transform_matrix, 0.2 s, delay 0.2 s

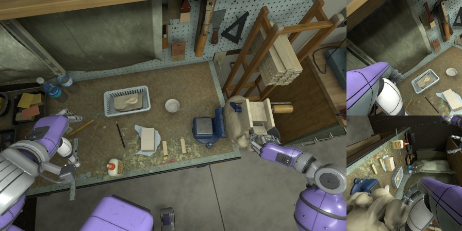R 373 -530 316, 76 -14 -63, 17 99 -1, 44, tips 15 14 124, 24 74 125, 7 73 125, -10 41 57. L 419 32 523, 0 0 -100, -100 0 0, 96, tips 15 12 123, 21 -106 124, 4 -106 125, -13 -107 122. Camera 273 -194 983, 34 -5 -94, -17 -98 -1
right matrix: -0.623 0.167 0.764 0.373 0.097 0.986 -0.136 -0.530 -0.776 -0.011 -0.631 0.316; gripper: 0.044; thumb: 0.015 0.014 0.124; index: 0.024 0.074 0.125; middle: 0.007 0.073 0.125; ring: -0.010 0.041 0.057
left matrix: 0.001 -1.000 0.001 0.419 -1.000 -0.001 0.000 0.032 0.000 -0.001 -1.000 0.523; gripper: 0.096; thumb: 0.015 0.012 0.123; index: 0.021 -0.106 0.124; middle: 0.004 -0.106 0.125; ring: -0.013 -0.107 0.122

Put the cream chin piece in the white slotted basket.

right matrix: -0.618 0.159 0.770 0.326 0.088 0.987 -0.133 -0.507 -0.781 -0.015 -0.624 0.329; gripper: 0.029; thumb: 0.016 0.032 0.122; index: 0.023 0.065 0.123; middle: 0.006 0.063 0.122; ring: -0.010 0.042 0.056
left matrix: 0.001 -1.000 0.002 0.418 -1.000 -0.001 0.000 0.032 0.000 -0.002 -1.000 0.523
